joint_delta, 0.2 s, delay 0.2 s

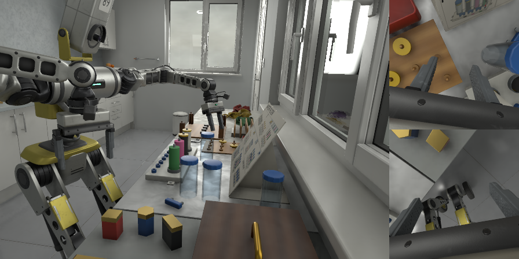R joints 129 58 -125 123 -74 79 -106, 361 -240 181, 0 0 -100, -30 -95 0, 110. L joints 46 96 -52 104 96 -63 -9, 400 472 130, 33 -10 -94, -29 -96 0, 55. Torso joints 325. Base. Camera 895 -660 420, -46 85 -24, 87 49 3

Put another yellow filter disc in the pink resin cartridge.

L488425508334443500565500 B500500500
